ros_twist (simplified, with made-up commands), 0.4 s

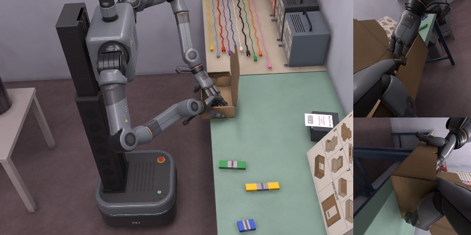R 502 -97 831, 80 -5 -60, 6 100 0, 15, tips 16 30 123, 25 62 124, 6 62 123, -14 64 121. L 424 43 799, 5 -15 -99, -60 79 -15, 96, tips 16 35 110, 31 -120 114, 6 -120 117, -19 -121 112. Base. Camera 411 -1507 2181, -6 72 -69, 100 2 -7

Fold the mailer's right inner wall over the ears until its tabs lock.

right_twist: {linear: {x: -0.001, y: 0.005, z: 0.031}, angular: {x: 0.01, y: 0.53, z: 0.09}}
right_gripper: {position: 0.050}
right_thumb: {thumb_x: 0.001, thumb_y: -0.030, thumb_z: 0.000}
right_index: {index_x: 0.004, index_y: 0.033, index_z: 0.001}
right_middle: {middle_x: 0.000, middle_y: 0.032, middle_z: 0.002}
right_ring: {ring_x: -0.002, ring_y: 0.028, ring_z: 0.000}
left_twist: {linear: {x: 0.005, y: 0.001, z: 0.159}, angular: {x: 0.00, y: 0.00, z: 0.00}}
left_gripper: {position: 0.096}
left_thumb: {thumb_x: 0.004, thumb_y: -0.023, thumb_z: 0.020}
left_index: {index_x: 0.000, index_y: 0.000, index_z: 0.000}
left_middle: {middle_x: 0.000, middle_y: -0.021, middle_z: -0.009}
left_ring: {ring_x: 0.000, ring_y: 0.000, ring_z: 0.000}
cmd_vel: {linear: {x: 0.001, y: 0.000}, angular: {z: -0.002}}
